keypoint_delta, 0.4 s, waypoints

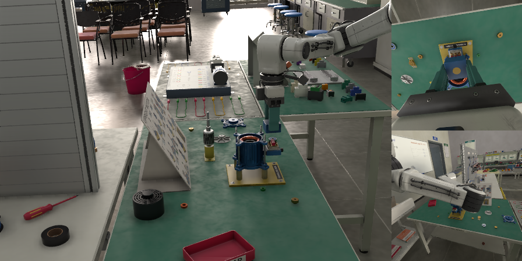R 203 463 1241, 0 100 0, 6 0 -100, 44. Base. Camera 1369, -2 36 93, 100 5 0

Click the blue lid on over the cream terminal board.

R502522502503500491500501511 B500500500
